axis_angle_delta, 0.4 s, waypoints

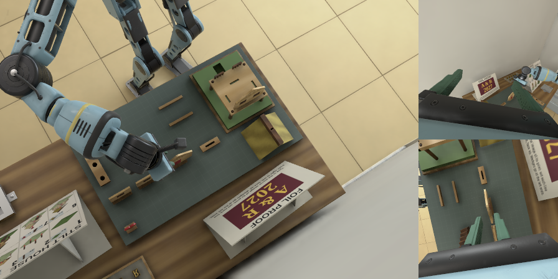R 498 -414 127, 8 34 -94, 97 -23 0, 26. L 460 44 522, 65 -75 -15, -76 -62 -19, 110. Base. Camera 725 -606 1310, -15 25 -96, 70 71 8

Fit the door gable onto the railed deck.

right position: 0.8 2.1 -5.8; rotation: 0.16 0.98 -0.13 0.3
left position: 0.0 0.0 0.0
base: 0.0 0.0 0.0
